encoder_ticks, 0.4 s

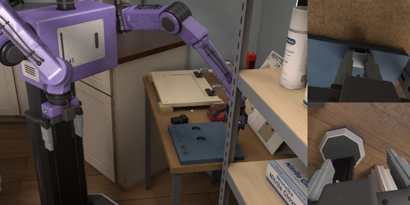R joints 166 28 5 140 118 44 -149, 341 -250 981, 0 0 -100, -1 -100 0, 94. L joints 106 -4 -18 70 42 -48 39, 579 319 811, -1 0 -100, 77 -63 0, 23. Torso joints 785. Base. Camera 1145 -757 1548, -60 67 -44, 74 67 1
3934,2370,2104,3644,3387,2552,350,94,3258,2001,1839,2844,2524,1500,2492,23,785,0,0,2048

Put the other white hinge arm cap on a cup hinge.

3933,2370,2103,3645,3386,2549,352,94,3325,1991,1824,2904,2542,1480,2473,0,786,0,0,2048
